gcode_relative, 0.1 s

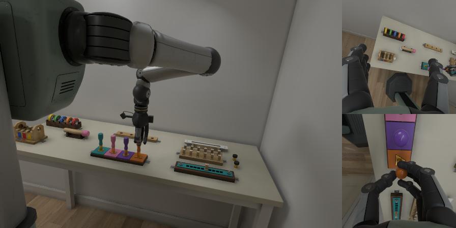R 415 -240 105, 1 0 -100, 100 1 1, 16, tips 0 -13 144, 23 6 145, 0 22 148, -23 2 143. L 432 383 439, 62 -18 -77, 2 -97 25, 126, tips 0 76 145, 23 -74 147, 0 -74 147, -23 -74 147. Base. Camera -411 -427 520, 95 6 -30, 9 -99 9

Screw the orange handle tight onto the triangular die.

T1 G91 G1 X0.0 Y0.0 Z0.0 A0.0 B0.0 C0.0 S17.1
T1 M100 (thumb) 0.0 -1.4 0.1
T1 M100 (ring) 0.0 1.4 0.0
